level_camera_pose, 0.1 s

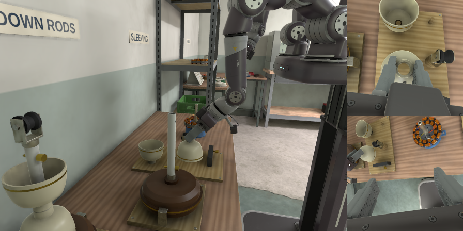R 297 91 1087, -48 84 -26, 15 37 92, 94. L 67 307 754, -62 75 23, 35 1 94, 31. Base. Camera 431, 0 29 96, 100 -1 0
R574523522452584474515537592094 L517577438438575523535501594031 B500500500

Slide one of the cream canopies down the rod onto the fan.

R574523522451584474515537592094 L516567437438575522534500594027
